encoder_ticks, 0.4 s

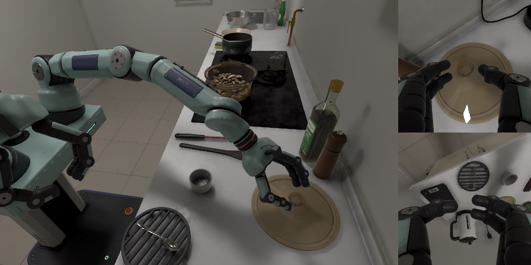R joints 1 -4 10 119 -48 57 -56, 509 -289 271, 37 -6 -93, 42 90 11, 24, tips 0 -24 159, 15 23 160, -15 23 161. L joints -14 80 14 37 -58 32 89, 954 -94 65, 70 -26 -67, -49 -85 -18, 57, tips 0 40 177, 15 -39 178, -15 -39 178. Torso joints 524. Camera 807 -479 581, -18 74 -64, 98 19 -6
2065,2007,2157,3407,1499,2697,1410,24,0,-24,159,15,23,160,-15,23,161,1886,2953,2208,2464,1385,2407,3056,57,0,40,177,15,-39,178,-15,-39,178,524

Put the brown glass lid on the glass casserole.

2065,2007,2158,3408,1499,2697,1410,24,0,-24,159,15,23,160,-15,23,161,1885,3001,2230,2382,1396,2432,2998,57,0,40,177,15,-39,178,-15,-39,178,524
